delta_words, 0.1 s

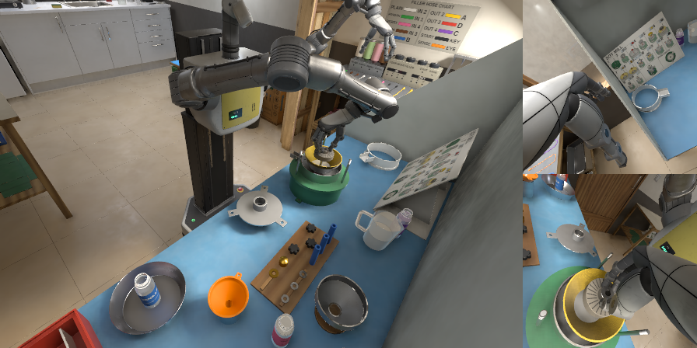R 265 488 738, -1 100 0, -100 -1 -5, 17, tips 15 31 134, 26 65 135, 6 65 135, -11 47 60. L 520 267 1180, 0 100 0, -73 0 68, 104, tips 9 10 133, 25 -112 135, 7 -113 135, -11 -113 131. Base. Camera 1464, 4 65 76, 100 -7 0

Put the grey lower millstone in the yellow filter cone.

R down 3 close 15t497530488i497484493m500486493r500500500 L tipaway 0 B500500500
